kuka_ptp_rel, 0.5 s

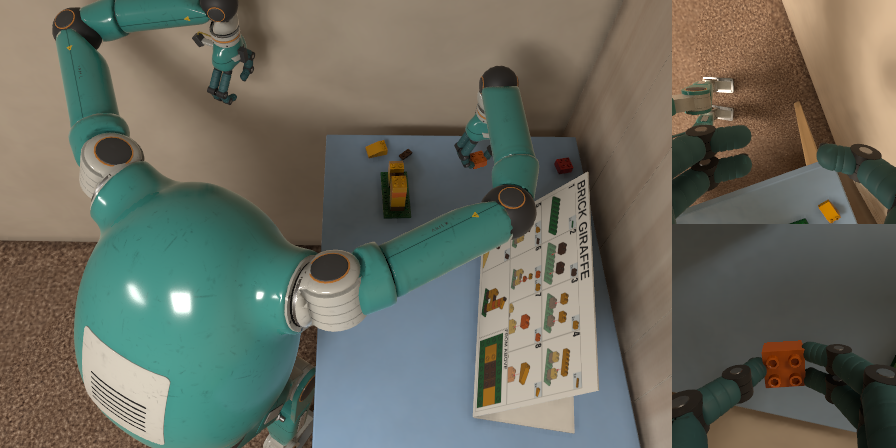R joints 103 62 -72 71 92 -88 -106, 625 -282 91, 1 0 -100, -74 67 -1, 25, tips 0 -21 144, 12 21 146, -12 21 146. L joints 101 80 -54 117 -76 101 67, 441 238 201, -1 0 -100, 100 6 -1, 45, tips 0 32 129, 12 -30 130, -12 -30 130. Torso joints 388. Base. Camera -273 -475 1253, 43 28 -86, 52 -85 -2

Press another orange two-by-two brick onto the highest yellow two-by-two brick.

R: PTP_REL {A1 2.53, A2 5.65, A3 2.90, A4 24.96, A5 2.92, A6 -3.53, A7 27.56}
R: GRIP(10.4)
L: PTP_REL {A1 0.19, A2 0.05, A3 0.11, A4 0.02, A5 0.13, A6 0.14, A7 0.06}
L: GRIP(44.9)
SET_torso({t1 -1.0})
